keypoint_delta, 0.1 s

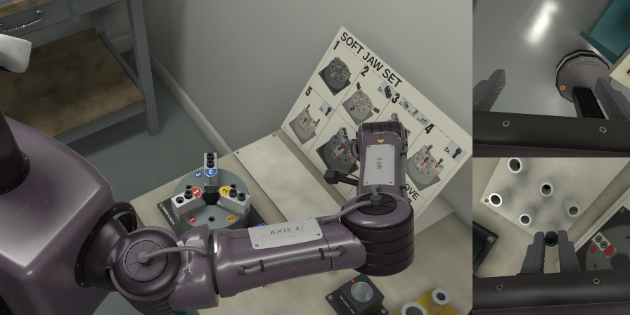R 279 1056 665, 0 100 0, 27 0 96, 15. L -378 759 1021, 0 100 0, 86 0 -51, 110. Base. Camera 1973, 1 78 63, 100 -1 0

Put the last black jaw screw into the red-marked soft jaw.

R500489500504500514496500485 L500500500500500500500500500 B500500500
